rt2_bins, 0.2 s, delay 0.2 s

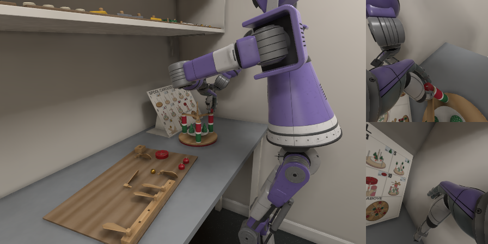R 490 -400 172, 27 -32 -91, 59 -69 42, 96, tips 15 -12 123, 21 106 124, 4 106 125, -13 107 122. L 384 -166 157, 3 -2 -100, 12 99 -1, 20, tips 17 -29 124, 24 -64 125, 6 -65 125, -10 -42 57. Base. Camera -135 899 501, 53 -78 -33, -84 -54 -4

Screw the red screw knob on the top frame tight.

0 128 128 128 128 128 128 0 128 128 128 128 128 128 128 128 128 128 128 128 127 128 128 129 128 105 240 128 128 128 128 128 128 128 128 128 128 128 128 128 128 128
